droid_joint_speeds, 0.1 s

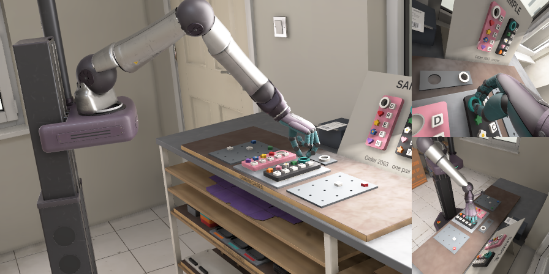R joints 31 66 41 92 65 -39 -77, 645 -43 70, 0 0 -100, 93 -38 0, 11, tips 15 35 123, 23 62 125, 6 61 124, -10 40 64, -21 39 58. Torso joints 831. Base. Camera 145 -1604 639, 12 95 -29, 98 -16 -10

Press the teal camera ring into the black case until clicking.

[-0.18, 0.07, 0.01, -0.33, 0.32, -0.04, -0.27, 0.58, -0.001, -0.034, 0.002, -0.003, 0.023, -0.002, 0.000, 0.028, -0.004, 0.000, 0.000, 0.000, 0.000, 0.000, 0.014, 0.001, 0.000, 0.000, 0.00]
